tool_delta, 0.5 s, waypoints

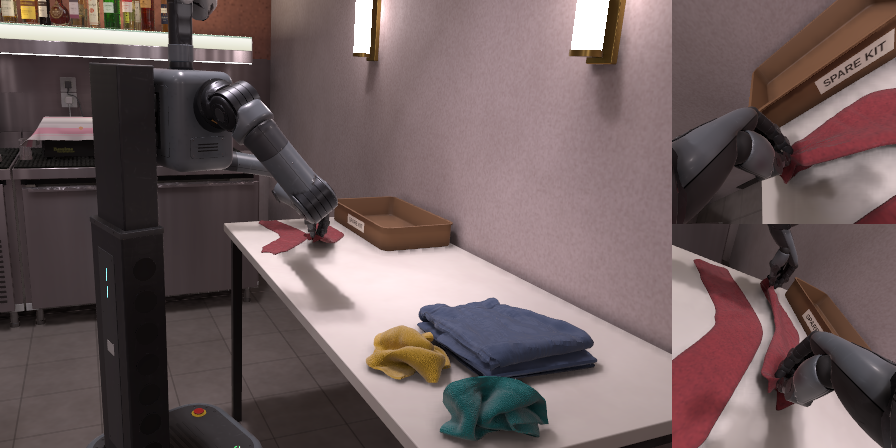R -53 517 1873, 1 100 1, 43 -2 90, 0, tips 16 44 121, 24 56 124, 6 57 124, -13 52 121. L -69 517 2174, 1 100 1, -86 1 -52, 0, tips 16 -47 121, 24 -57 124, 6 -55 124, -13 -51 121. Base. Camera 1367, 1 25 97, 100 -4 0

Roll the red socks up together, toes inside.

R500500492501500500501t505526486i499482492m500490496r500499500 L499500492500500500500t505476487i498518492m500509496r500500500 B500500500
